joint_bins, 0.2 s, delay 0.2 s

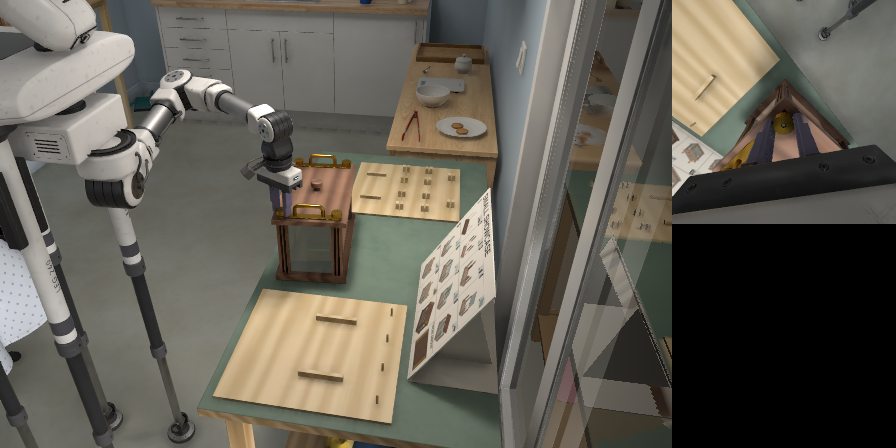R joints -94 104 82 127 74 88 -97, 568 174 217, 0 0 -100, -89 46 0, 27. Torso joints 650. Base. Camera 966 -986 965, -18 82 -55, 98 21 -1

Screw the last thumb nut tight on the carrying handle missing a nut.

130 120 125 127 132 137 205 33 128 128 128 128
